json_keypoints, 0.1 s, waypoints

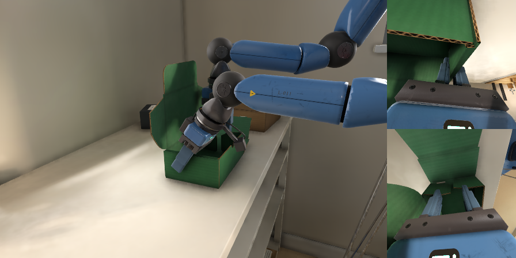R 525 0 81, 2 1 -100, -100 -3 -2, 50. L 548 205 49, 53 9 -84, -3 100 9, 14. Base. Camera 250 724 342, 42 -85 -32, -90 -44 -3
{"right": {"points": [523.0, -0.9, 200.9, 559.9, 1.0, 81.5, 490.0, -1.3, 80.4]}, "left": {"points": [483.7, 194.5, 150.1, 547.4, 222.3, 50.8, 548.3, 188.0, 47.8]}, "base": [0.0, 0.0, 0.000]}

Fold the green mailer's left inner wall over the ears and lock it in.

{"right": {"points": [523.4, -1.0, 189.2, 559.6, 0.9, 69.4, 488.7, -2.0, 69.0]}, "left": {"points": [486.7, 197.1, 143.2, 549.2, 226.1, 43.7, 550.3, 194.8, 40.3]}}
